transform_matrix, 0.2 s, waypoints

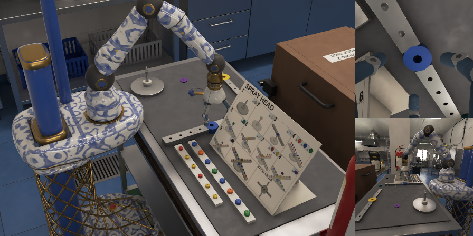R 460 -185 83, 1 0 -100, 86 51 0, 84, tips 0 -51 147, 43 25 147, -43 25 147. Base. Camera -296 -1446 1206, 34 72 -61, 90 -43 0
matrix: -0.515 0.857 0.005 0.460 0.857 0.515 -0.002 -0.185 -0.005 0.003 -1.000 0.083; gripper: 0.084; thumb: 0.000 -0.051 0.147; index: 0.043 0.025 0.147; middle: -0.043 0.025 0.147
base: 0.000 0.000 0.000

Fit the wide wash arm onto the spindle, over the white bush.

matrix: -0.516 0.857 0.007 0.460 0.857 0.516 -0.004 -0.185 -0.007 0.004 -1.000 0.081; gripper: 0.085
